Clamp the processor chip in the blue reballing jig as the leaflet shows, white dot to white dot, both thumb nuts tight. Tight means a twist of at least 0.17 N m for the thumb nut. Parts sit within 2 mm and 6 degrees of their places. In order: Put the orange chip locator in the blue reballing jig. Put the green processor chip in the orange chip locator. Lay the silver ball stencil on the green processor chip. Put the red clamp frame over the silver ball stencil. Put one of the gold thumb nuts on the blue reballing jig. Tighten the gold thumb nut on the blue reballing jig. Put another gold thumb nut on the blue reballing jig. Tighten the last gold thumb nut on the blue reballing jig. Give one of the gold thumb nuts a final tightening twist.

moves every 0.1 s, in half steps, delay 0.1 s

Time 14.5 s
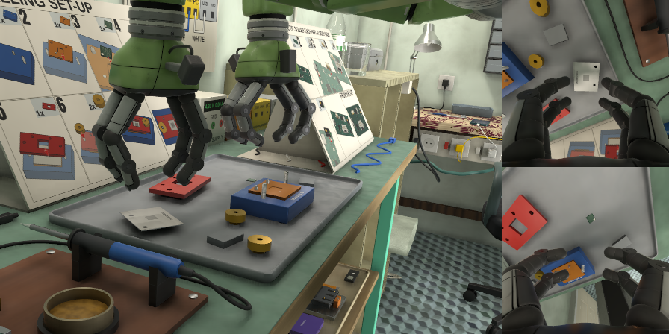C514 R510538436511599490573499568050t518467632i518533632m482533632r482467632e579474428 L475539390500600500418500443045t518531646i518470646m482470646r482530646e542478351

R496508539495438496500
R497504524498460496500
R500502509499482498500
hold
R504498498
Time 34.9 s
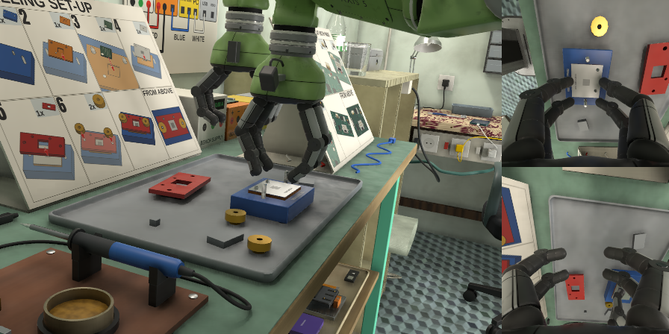C514 R497535454500600499596500472049t518467632i518533632m482533632r482467632e572475433 L514540415500600500408500539036t518527646i518475646m482475645r482525646e561481353

R484502466 L486482398498484501500t500501500i500498500
R468504440 L485492388498482501500m500499500
R455504420 L482494387500482500500
R448508408 L484496399499486498500
R446512404501500502500 L490496422497488499500
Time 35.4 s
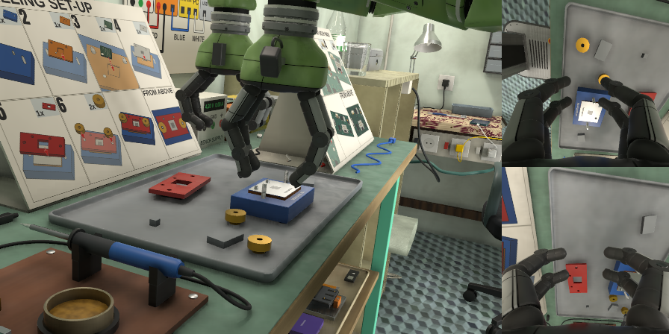C514 R490536440501600500596499472049t518467632i518533632m482533632r482467632e565472428 L509535387499600501403499525044t518530647i518470647m482470647r482530647e570483337

R454512415 L493498449
R465512435
R478508459 L502500495498498501500
R492502481 L503498501
hold
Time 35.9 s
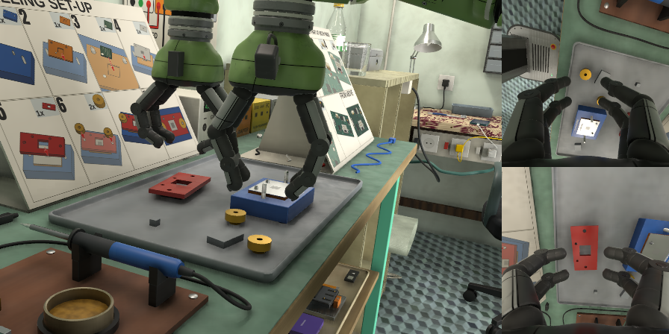C514 R480539424501600500596500472050t518467632i518533632m482533632r482467632e557468422 L508535378500600500402500521044t518530647i518470647m482470647r482530647e572482335

R503498501
hold
Lt500502501i500498501m500498501r500502501
Lt500513503i500487503m500487503r500513503
Lt500528503i500474503m500474503r500526503
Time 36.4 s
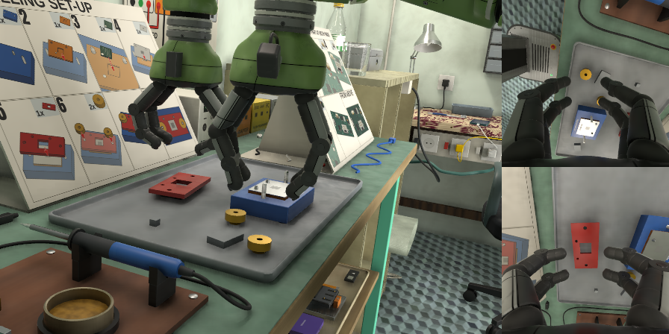C514 R480540423500600500596500472050t518467632i518533632m482533632r482467632e557468422 L508535378499600500402499520044t518530647i518470647m482470647r482530647e572482335

Lt500536499i500463499m500463499r500537499
Lt500527497m500473497
Lt500514497i500481496m500481496r500519496
Lt500507499
Lt500504499i500496499r500504499
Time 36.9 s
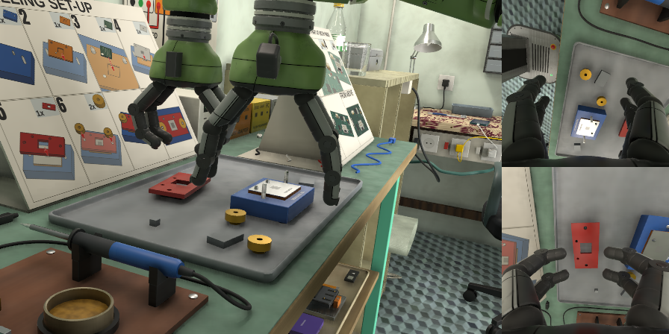C514 R480540423500600500596500472050t518467632i518533632m482533632r482467632e557468422 L508535378499600500402499520124t518570648i518430648m482430647r482570648e572482335

Lt500503499m500499500
Lt500498499i500501500m500501500r500499500
R503514501 Lt500492500i500507500m500507500r500493500
R504536500502498499500 Lt500487500i500512500m500512500r500488500
R504550500 Lt500489500i500511500m500512500r500489500
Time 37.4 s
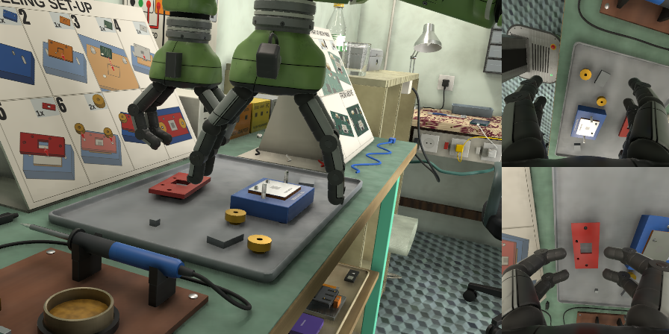C514 R480541423500600500596500472050t518467632i518533632m482533632r482467632e557468422 L508535378499600500402499520126t518571647i518429647m482429647r482571647e572482335

R503552501 Lt500492500i500511500m500511500r500489500
R503540501 Lt500495500i500511500m500511500r500489500
R503526501 Lt500496500i500511500m500511500r500489500
R502514499 Lt500495500i500511500m500511500r500489500
Lt500493500i500511496m500511496r500489496
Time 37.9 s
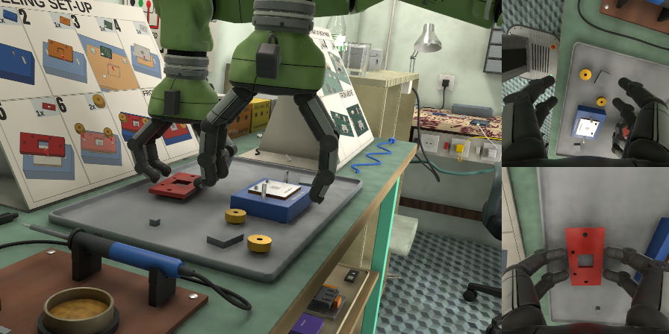C514 R480552423501600501596500473050t518467632i518533632m482533632r482467632e554467422 L508535378499600500402499520093t518557647i518448647m482448647r482552647e572482335

Lt500492500i500512491m500512491r500489491
Lt500491500i500512486m500513486r500488486
Lt500491496i500511488m500511488r500488488
Rt500503499i500497499m500497499r500503499 Lt500491492i500511493m500510493r500489493
Rt500505499i500495499m500495499r500505499 Lt500491489i500509497m500508497r500491497
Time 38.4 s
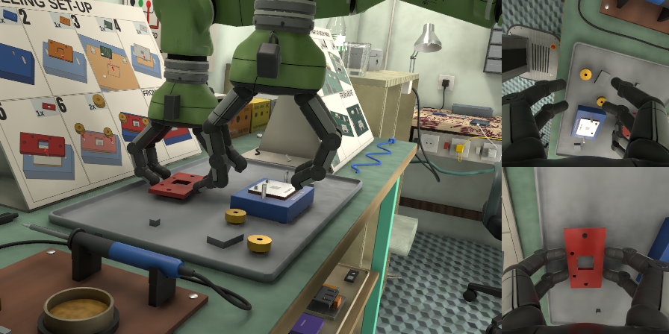C514 R480553423500600501596500473050t518467632i518533632m482533632r482467632e554467422 L508535378499600500402499520060t518544646i518468633m482468633r482533633e572482335

Ri500499500m500495499 Lt500488488i500503499m500503499r500497499
Rt500501500i500498499m500497499r500502499 Lt500490492i500503500m500503500r500497500
R504498500t500501499i500494498m500495498r500504498 Lt500492496i500502500m500502500r500498500
R504488500r500504499 Lt500495499
R503474501t500503498i500495498m500495498r500505498 Lt500506503i500502499m500502499r500498499
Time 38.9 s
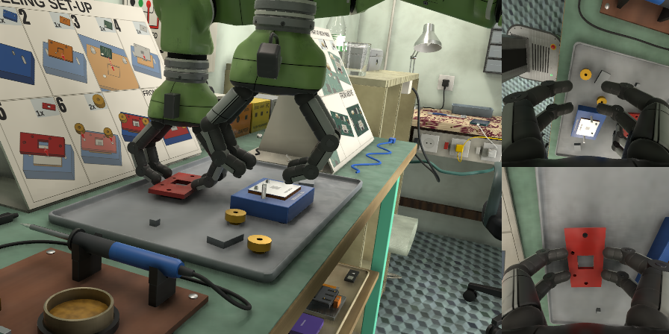C514 R480552423500600501596500473045t518470631i518530631m482530631r482470631e554467422 L508535378499600500402499520036t518527631i518476631m482475631r482524631e572482335

R500452500t500504498i500494498 Lt500498500i500501500m500501500r500499500
R506438499t500505498m500494498r500506498
R530436488500504500500i500492497m500493497r500507497 Li500499500
R558446478500508500500t500506498m500492497r500508497 Lt500498499
R583468469499510498500i500491497m500491497r500509497
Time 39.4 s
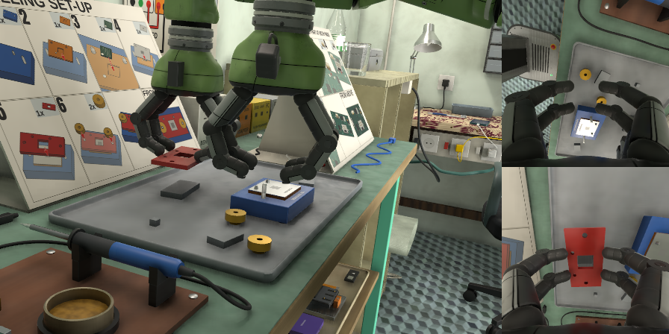C514 R483539422499600501596501471045t518469631i518530631m482530631r482470630e563472421 L508535378500600500402500520031t518524631i518477631m482477631r482523631e572482335

R596490467499512498500t500507497i500490496m500490496r500510496
R597504466499512498500t500508497i500489496m500489496r500511496 Lr500501500
R593510466499512498500i500488496m500488496r500512496
R573512472499510498500t500509496i500487495m500487495r500513495
R553512480499508498500
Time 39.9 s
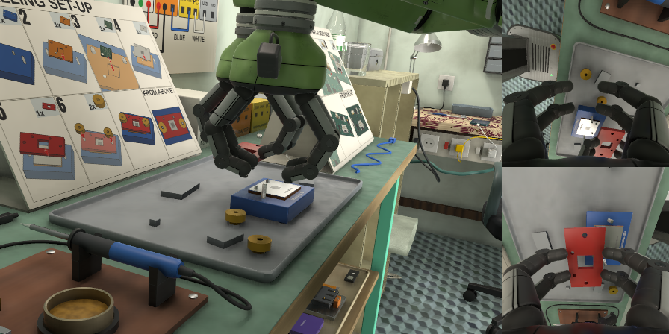C514 R507538413499600500592501462045t518469631i518530631m482530631r482470630e585483418 L508535378500600500402499520031t518524631i518476630m482477631r482524631e571482335

R528508489t500510496i500485494m500485494r500514495
R512504496
R504500498
R502498499499500498500
hold
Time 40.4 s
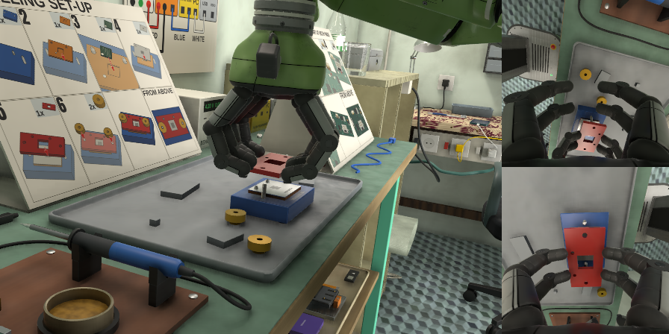C514 R511539411499600500591501459045t518469631i518530631m482530631r482470630e589484418 L508535378499600500402499520031t518524631i518476630m482477631r482524631e571482335

R503498501
hold
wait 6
R506506511
R510514519
R509522516
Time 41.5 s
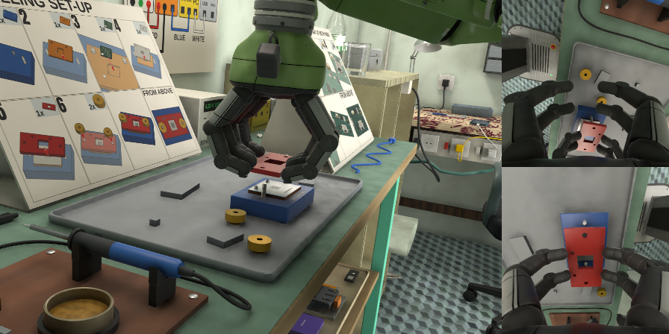C514 R512540412500600500591500459045t518469631i518530631m482530631r482470630e589484419 L508535378499600500402499520031t518524631i518476630m482477631r482524631e571482335

R504522507
R503520501
R502516499
R502516499
R502514499
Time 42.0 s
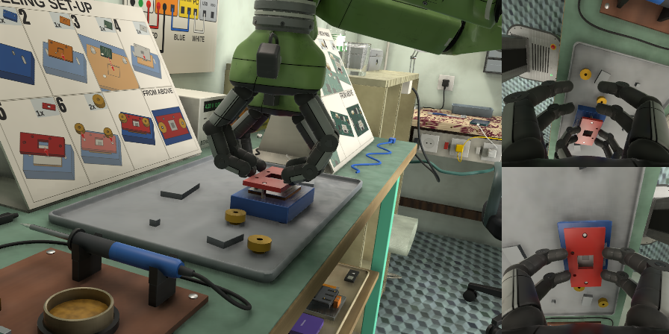C514 R513545414500600499591500459045t518469631i518530631m482530631r482470630e590485419 L508535378499600500402499520031t518524631i518476630m482477631r482524631e571482335

R502508499
hold
hold
Rt500508497i500488496m500489496r500511496 L499500498500480500500
Rt500503499i500496499m500496499r500504499 L498502496500456500500
